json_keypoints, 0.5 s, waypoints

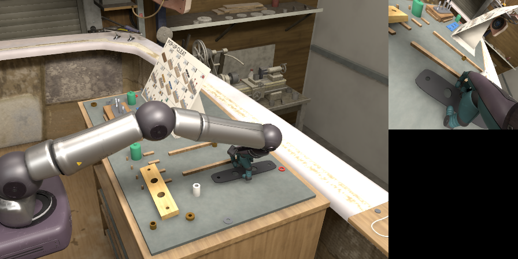R 710 27 16, 0 0 -100, 3 100 0, 31, tips 16 15 108, 16 79 109, 7 43 69, -10 40 62, -21 40 56. Base. Camera 150 -806 792, 36 77 -52, 91 -42 0
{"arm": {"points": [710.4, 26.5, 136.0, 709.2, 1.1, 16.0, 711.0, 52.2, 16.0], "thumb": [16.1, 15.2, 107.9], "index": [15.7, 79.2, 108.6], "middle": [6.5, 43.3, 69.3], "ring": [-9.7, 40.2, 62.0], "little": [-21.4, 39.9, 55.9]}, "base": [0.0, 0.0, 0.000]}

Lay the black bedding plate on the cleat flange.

{"arm": {"points": [681.4, 84.6, 206.6, 677.2, 67.0, 86.6, 685.1, 102.5, 86.6], "thumb": [16.1, 22.6, 105.9], "index": [16.6, 71.6, 106.7], "middle": [6.5, 43.8, 65.2], "ring": [-9.6, 41.7, 58.9], "little": [-21.5, 41.5, 52.5]}}
